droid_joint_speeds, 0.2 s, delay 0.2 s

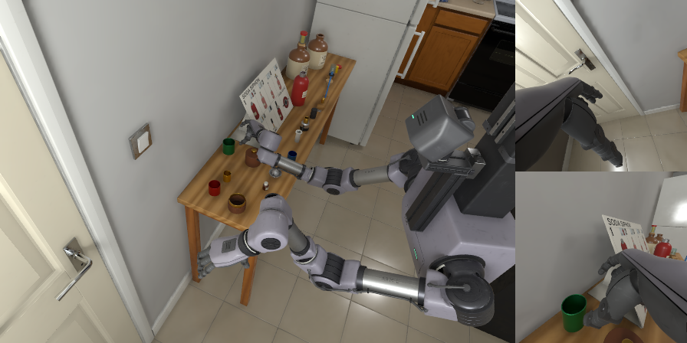R joints 34 22 72 -33 -67 94, 647 -580 907, 58 -26 -77, -1 -95 31, 52, tips 15 1 125, 25 92 125, 5 44 75, -11 40 66, -27 38 60. L joints 58 -19 89 -19 -110 0, 628 148 1062, 0 0 -100, -100 0 0, 96, tips 15 12 123, 26 -105 124, 5 -106 125, -16 -106 122, -40 -102 103. Torso joints 416. Base. Camera 582 596 1892, -1 -70 -72, -99 -7 9

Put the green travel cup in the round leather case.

[0.02, 0.13, -0.02, 0.62, 0.00, 0.37, 0.47, 0.000, 0.000, 0.000, 0.000, 0.000, 0.000, 0.000, 0.000, 0.000, 0.000, 0.000, 0.000, 0.000, 0.000, 0.000, 0.00, 0.00, 0.00, 0.00, 0.00, 0.00, 0.00, 0.000, 0.000, 0.000, 0.000, 0.000, 0.000, 0.000, 0.000, 0.000, 0.000, 0.000, 0.000, 0.000, 0.000, 0.000, 0.000, 0.000, 0.000, 0.00]
